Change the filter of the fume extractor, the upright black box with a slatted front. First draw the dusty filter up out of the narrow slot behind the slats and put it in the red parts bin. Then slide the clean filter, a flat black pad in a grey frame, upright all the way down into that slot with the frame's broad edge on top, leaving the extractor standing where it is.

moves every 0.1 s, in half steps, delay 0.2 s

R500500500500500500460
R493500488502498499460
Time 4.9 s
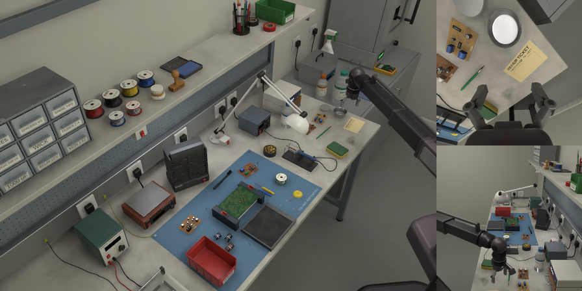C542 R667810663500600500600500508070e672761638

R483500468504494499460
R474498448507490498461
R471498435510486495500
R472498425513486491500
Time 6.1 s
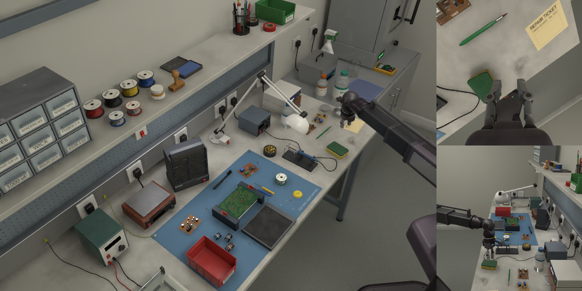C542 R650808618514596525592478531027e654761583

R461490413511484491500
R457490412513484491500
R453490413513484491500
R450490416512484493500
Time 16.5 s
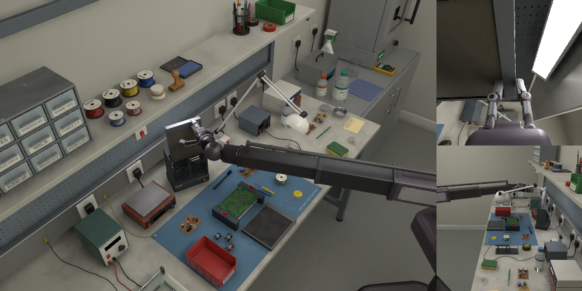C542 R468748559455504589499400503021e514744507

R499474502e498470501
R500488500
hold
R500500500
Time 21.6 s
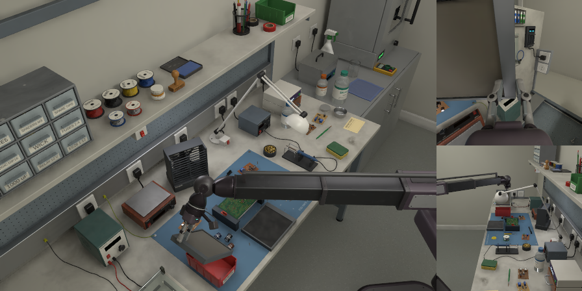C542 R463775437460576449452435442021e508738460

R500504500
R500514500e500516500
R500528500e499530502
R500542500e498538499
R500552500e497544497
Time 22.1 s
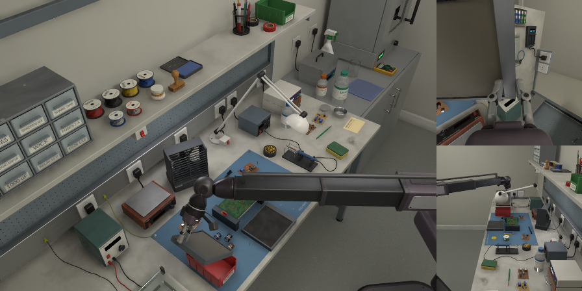C542 R463778437460576449452435442021e508741460

R500554500e497544497
R500552500e498542499
R502550501e498542499
R502552501e500542500
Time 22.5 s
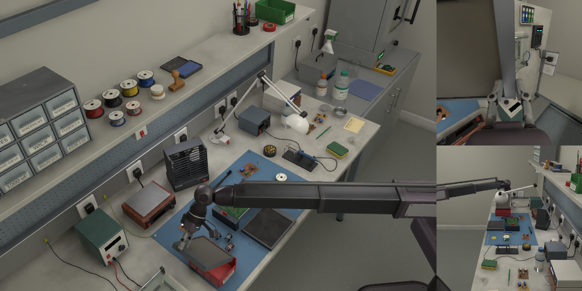C542 R463789437460577450451436441021e507751459

R499550502e498542501
R499550502e498542501
R500546500e499542502
R500534500e503540503
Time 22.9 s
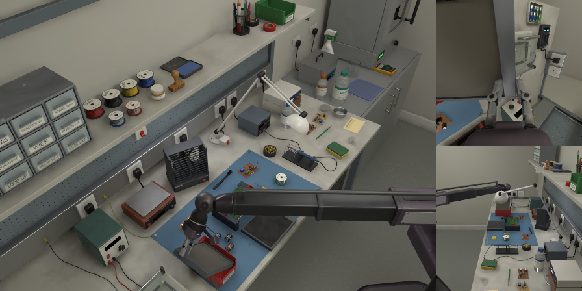C542 R463799437460577450451436441021e507761459

R500518500e501522502
hold
hold
hold
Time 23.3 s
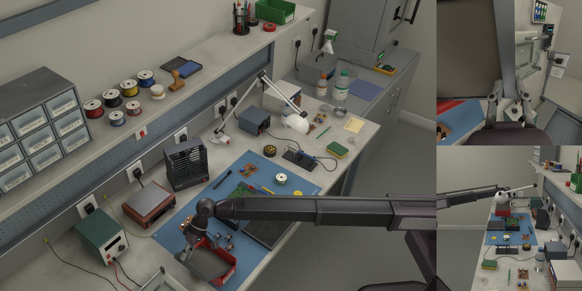C542 R463803437460576448452435442021e508766460

hold
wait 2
R502504501
R502506501
R499506502
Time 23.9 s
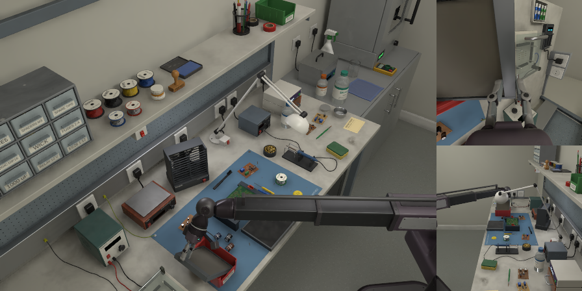C542 R463804437460576449452435442021e508767460

R499508502
R500498500e500498500
hold
R501494498
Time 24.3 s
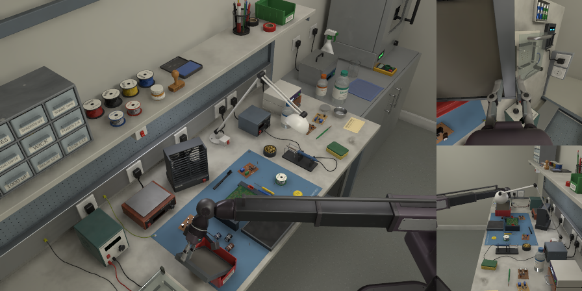C542 R463805437460576449451435442021e508768460

hold
hold
R500500500500500500511
hold
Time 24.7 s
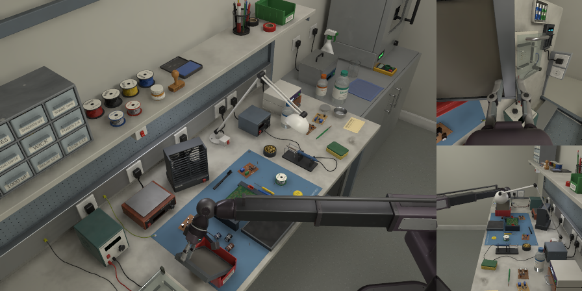C542 R463804437460576449452435442021e508767460

hold
hold
R499498502
R503494505495500503500
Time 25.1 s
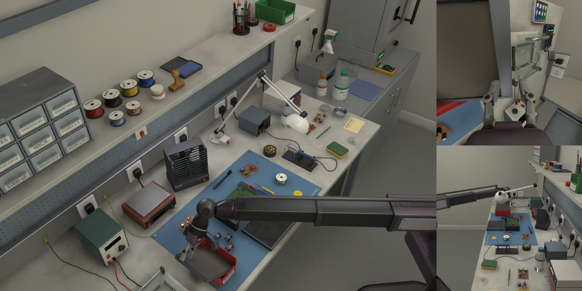C542 R463804437460576449452435442032e508767460

R507488511492500506500
R512480516488500511500
R513476519486500512500
R513478519486500511500
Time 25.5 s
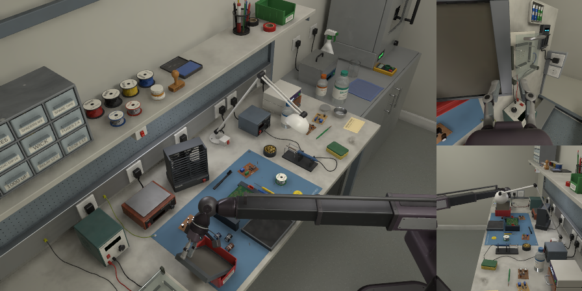C542 R465802439456571444455429446032e511767463

R511482514489500507500
R505490506494500505500
hold
hold
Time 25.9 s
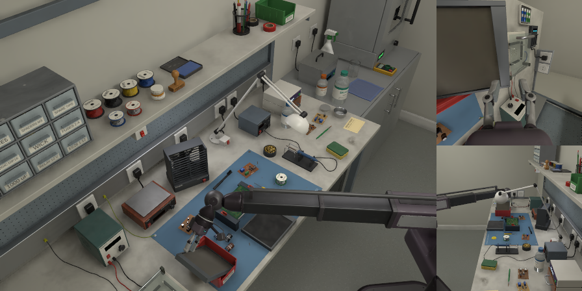C542 R467798442452563439459423451032e515767468

hold
R507484504490508505500
R514468510478516510500
R521456515471520514500
R524448518468522517500
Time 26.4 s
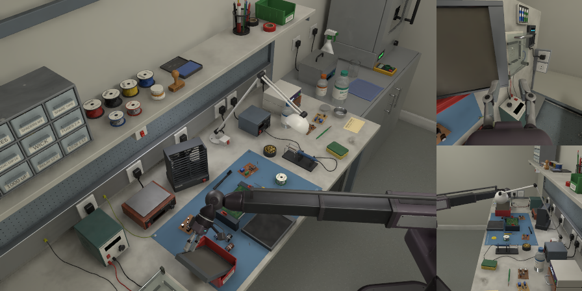C542 R468796442448559438460419457032e519767469

R529440523463526518500
R533432529459528519500
R535430536457532518500
R536434540457534518500
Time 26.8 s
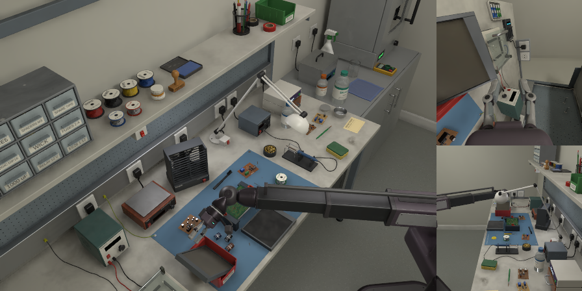C542 R473784447430535437466407487032e534767474

R539440543459538517500
R543448546462540514500
R546460549466544511500
R547472552469548505500
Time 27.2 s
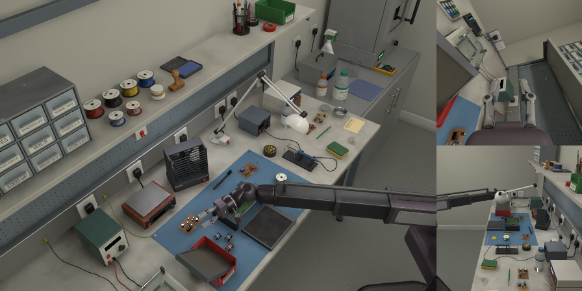C542 R482771456412507452479405524032e551767474

R548486548474550503500
R549496546480550498500
R549506544483550495500
R552510543485550494500
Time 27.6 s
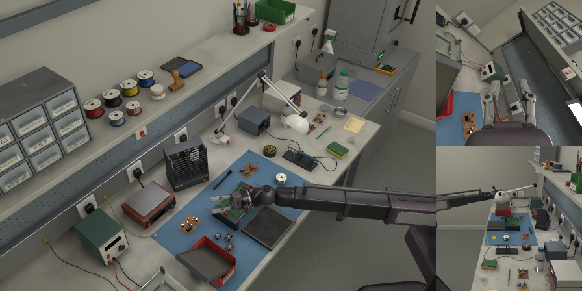C542 R492766467401497486495413548032e567767469

R556516544486550492500
R560522545486550490500
R565526549484550489500
R567530549481550488500
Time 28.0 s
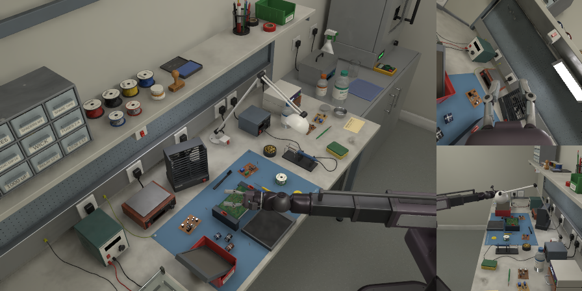C542 R504769477403503523511419557032e578767461

R569538550477550487500
R571546550474548484500
R569554548470544483500
R568560545466542481500
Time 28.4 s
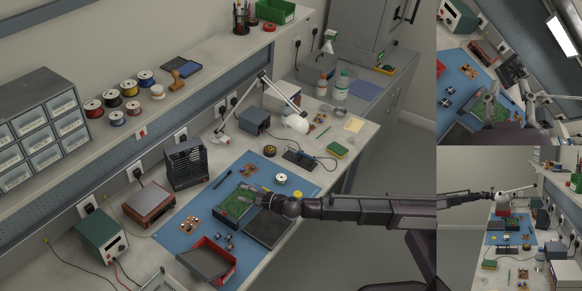C542 R519776487419518555526426563032e585767458

R563566540460538480500
R561570533456534481500
R558570524454530480500
R556568517454526480500
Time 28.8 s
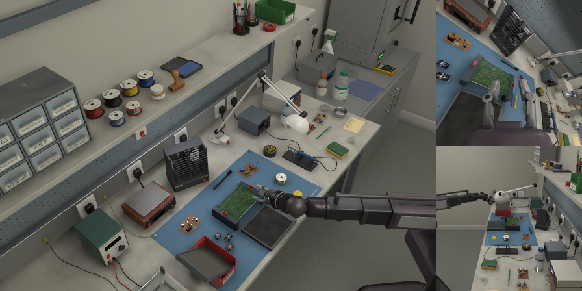C542 R534789497442546567537441572032e588767462

R553564512451524481500
R550560507449522481500
R549556502447520480500
R547548497447520480500
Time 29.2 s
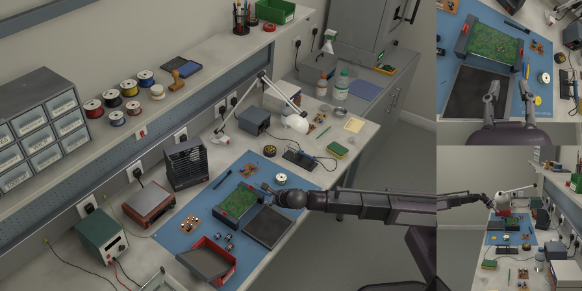C542 R546804500463575555545463581032e589767470

R549540498449520481500
R550530500450520479500
R549520504454518478500
R544512507465516479500
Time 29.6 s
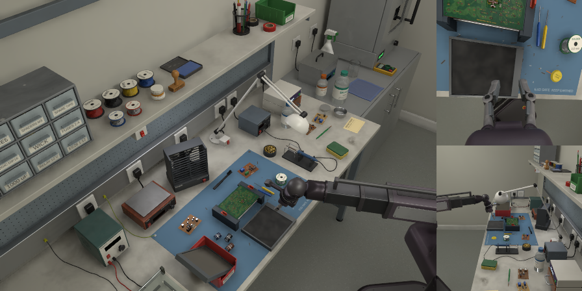C542 R557814500482595525554488583032e590767483

R535506508476512482500
R527502508485510487500
R515500505492506491500
R507500504
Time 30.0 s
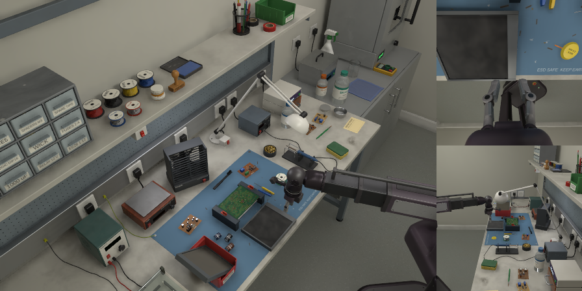C542 R566816501497600502562500578032e591767492

R501500502499502498500
hold
R500500500
hold
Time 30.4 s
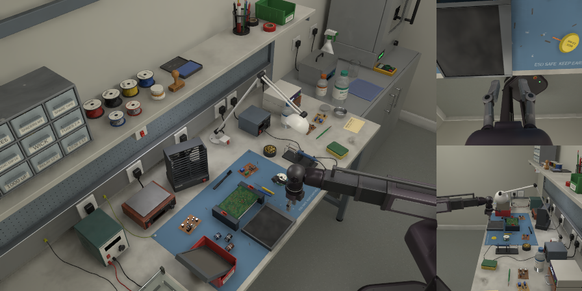C542 R568816502501600500564500577032e591767493

hold
R496500499
R492500498499502502500
hold
hold
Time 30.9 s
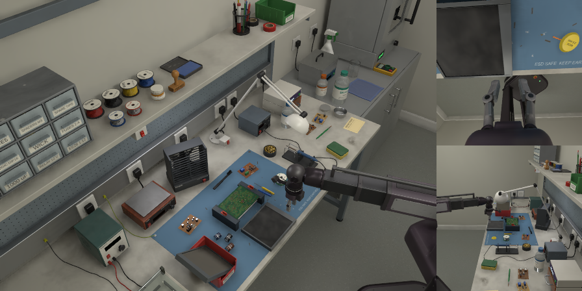C542 R567816502500600500564500576032e591767493

hold
R499502502
R499514502e500514500
R500530500e501530498
R500544500e501540498
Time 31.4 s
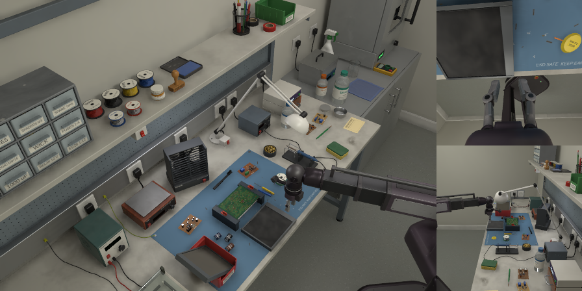C542 R567817502500600499565501576032e590768493

R500550500e501544498
R500548500e501544498
R500538500e501538498
R500520500e500520500
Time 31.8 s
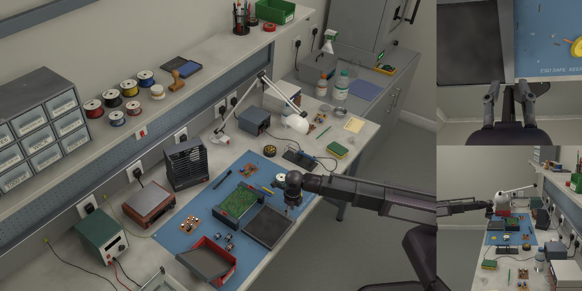C542 R567827502500600500565501576032e590778493

hold
hold
hold
hold
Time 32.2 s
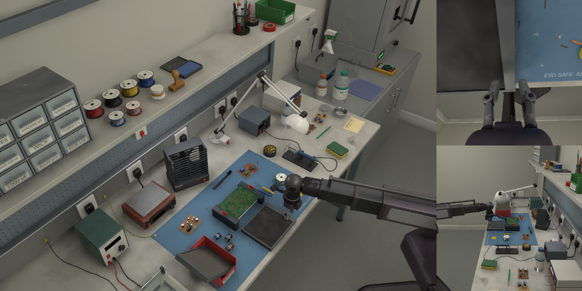C542 R567829501500600499565501576032e590781493

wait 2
R499502502
R499506502
R500508500
R500508500
R500508500
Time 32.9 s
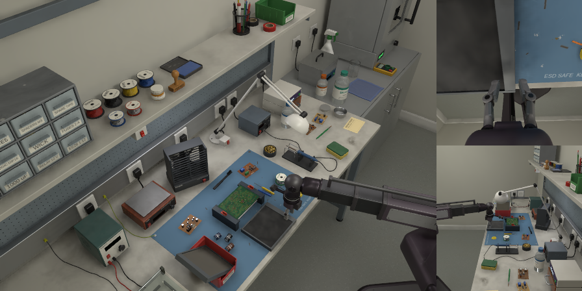C542 R567831502500600499565501576032e590782493

R500508500
R500508500
R500508500
R500508500
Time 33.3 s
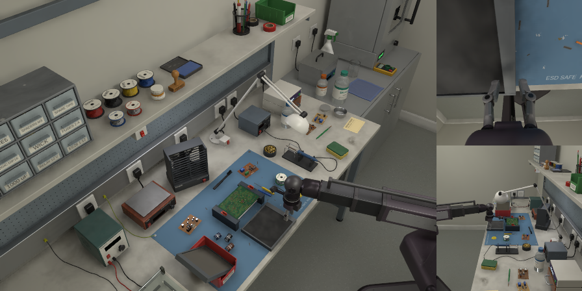C542 R567832502500600500565501576032e590784493

R500506500
R500500500
hold
hold
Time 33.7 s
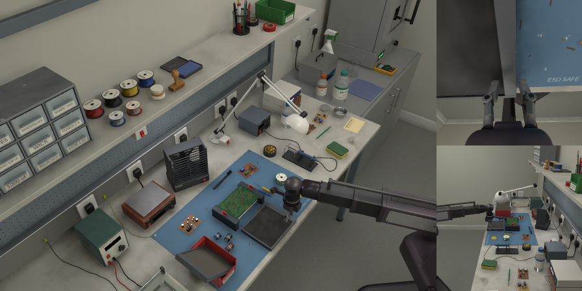C542 R567833501499600499565501576032e590785493

hold
hold
R500500500500500500468
hold
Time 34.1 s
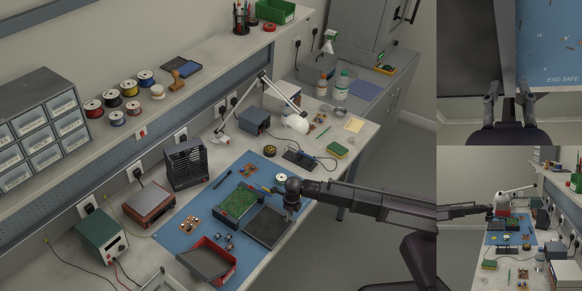C542 R567833502499600499565501576032e590784493

hold
hold
hold
hold
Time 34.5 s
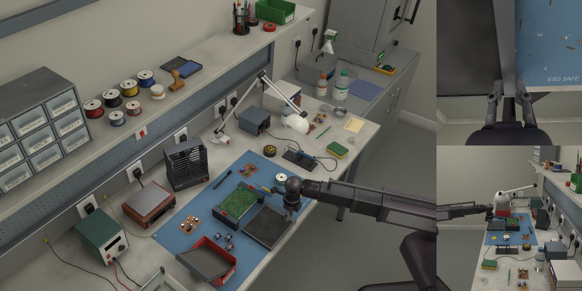C542 R567833501499600499565502576021e591784493

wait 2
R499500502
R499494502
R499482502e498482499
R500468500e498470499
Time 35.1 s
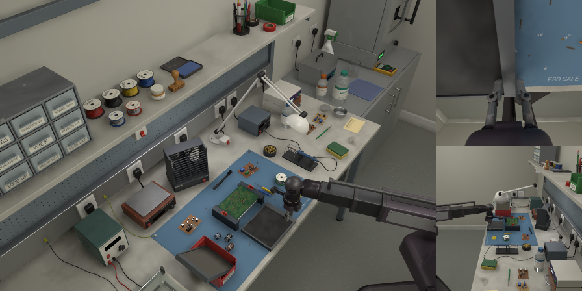C542 R567833502499600499565501576021e591784493

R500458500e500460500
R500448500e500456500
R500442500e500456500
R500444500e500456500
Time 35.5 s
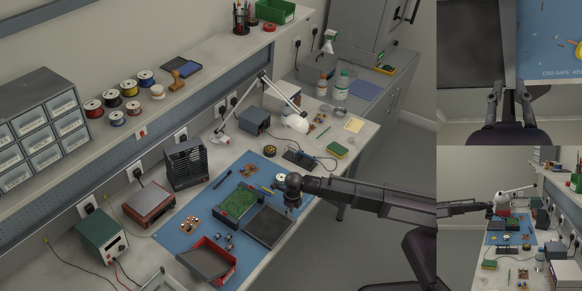C542 R567825502500600499565501576019e590776493

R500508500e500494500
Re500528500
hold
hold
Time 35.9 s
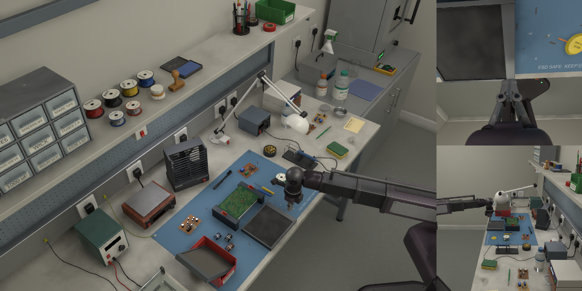C542 R567822502499600499565501576000e590774493

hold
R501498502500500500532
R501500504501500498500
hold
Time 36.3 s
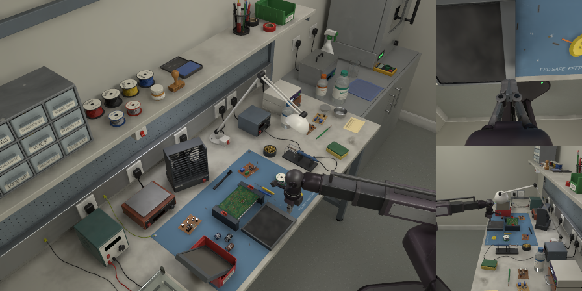C542 R567823502499600499565501576000e590774493

hold
hold
hold
hold
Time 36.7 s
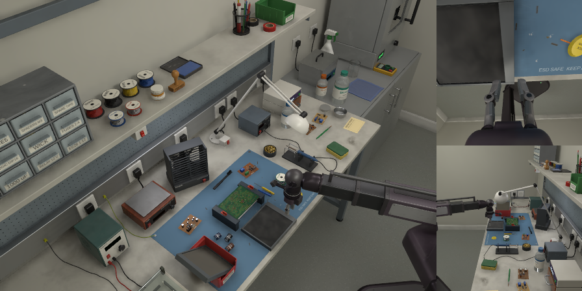C542 R567823502500600500565500576032e590774494

R500504500
R500516500e501518498
R500530500e501530498
R500534500e501534498
R500524500e501524498
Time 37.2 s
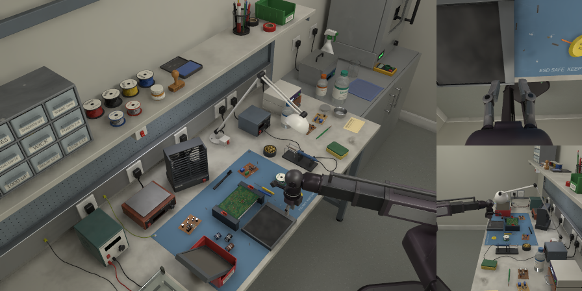C542 R567825502500600500565500576032e590778494

hold
hold
hold
hold
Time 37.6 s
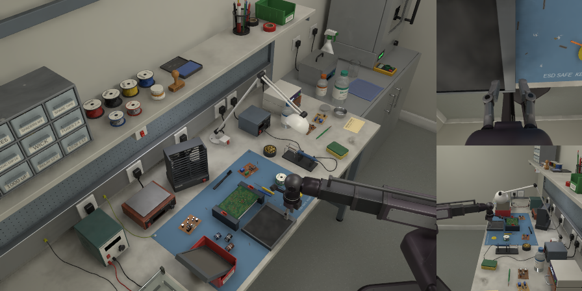C542 R567830502500600500565500576032e590781493

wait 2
R500502500
R500504500
R500506500
R500506500
R500508500
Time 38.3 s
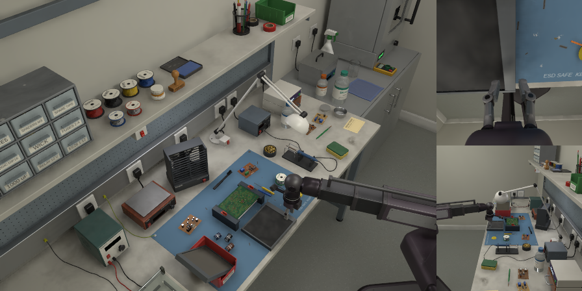C542 R567830502500600500565500576032e590782493

R500508500
R499508502
R501508502
R502508501
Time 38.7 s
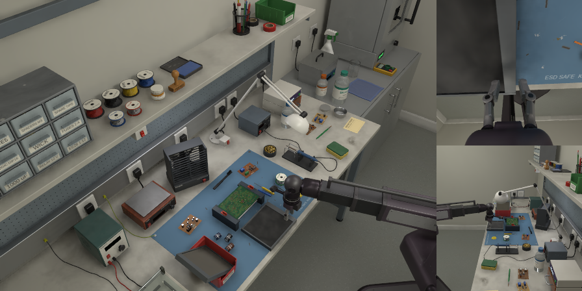C542 R567832502500600500565500576032e590783494

R500508500
R500506500
R500500500
hold
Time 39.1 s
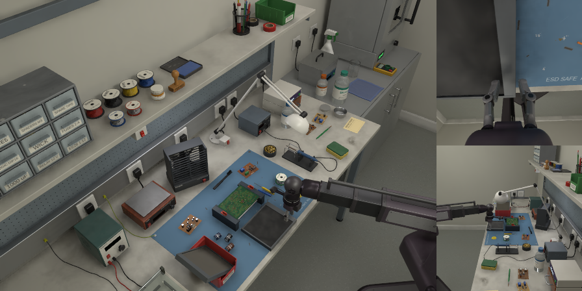C542 R567833502500600499565501576033e590785494

hold
hold
hold
R500500500501500498468
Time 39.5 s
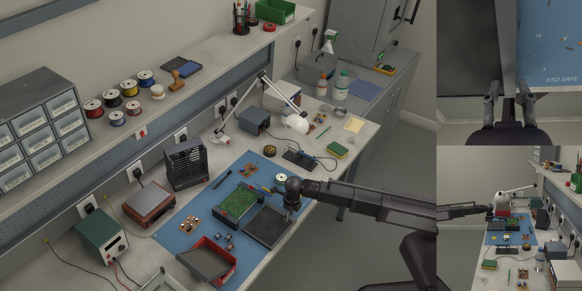C542 R567833502500600499565501576032e590785494

hold
hold
R501500502
hold
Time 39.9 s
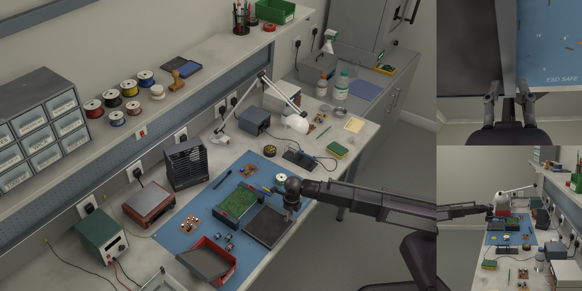C542 R567833502500600499565501576027e590784494

hold
hold
hold
R501498502
R501490502e501488498
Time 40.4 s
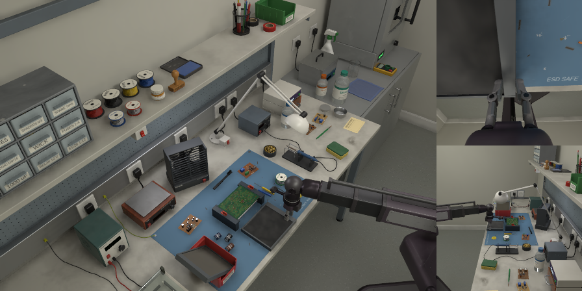C542 R567833502499600499565501576021e590784494

R501478502e498476499
R500464500e498466499
R498454499e500458500
R500444500e502456501
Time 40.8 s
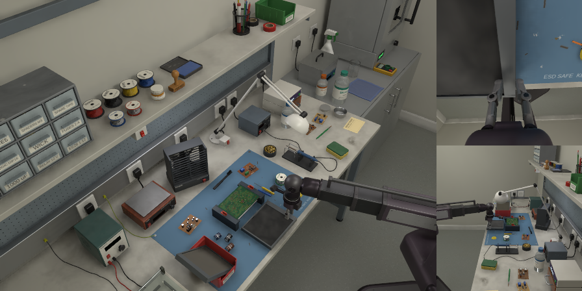C542 R567829502501600500565500576021e590780494

R502442501e502456501
R500442500e502456501
R500444500e502458501
R500442500e502458501
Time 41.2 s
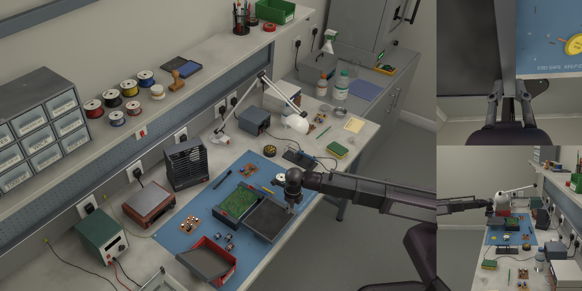C542 R567819502501600500565500576021e590770494

R500444500e502458501
R500442500e502458501
R500444500e502458501
R500444500e502458501
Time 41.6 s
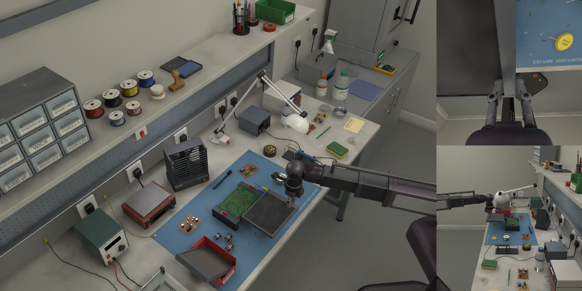C542 R567809502501600500565500576021e590760494

R500442500e502458501
R500442500e502458501
R500444500e502458501
R500446500e502458501
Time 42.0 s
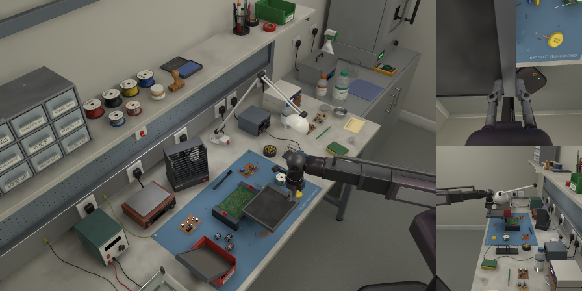C542 R567799502501600500565500576021e590750494

R500454500e502458501
R500466500e502468501
R499484502
hold
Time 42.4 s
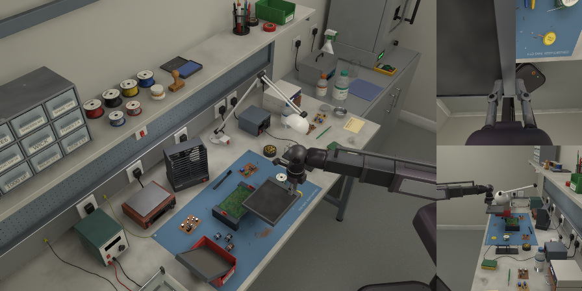C542 R567789502501600500565500576021e590741493

R500502500
hold
R500500500499500502500
hold
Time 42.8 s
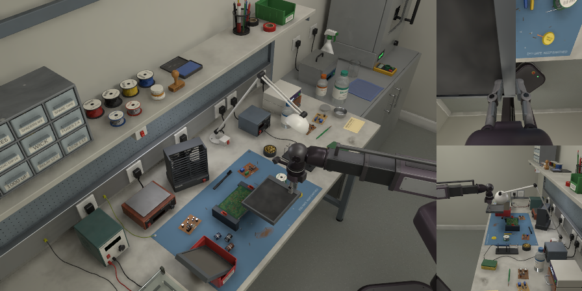C542 R567789502501600500565500576021e590740494

R493500510506496500500
R480498523518492497500
R465496533528488496500
R453494538532484497500
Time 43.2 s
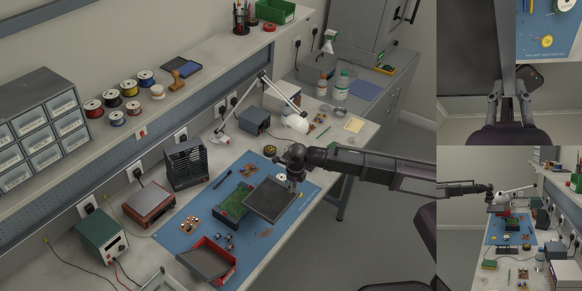C542 R565789504501600506563495578021e588740493

R441488543537482496500
R429482548540480497500
R422476550540478497500
R422470550540478497500
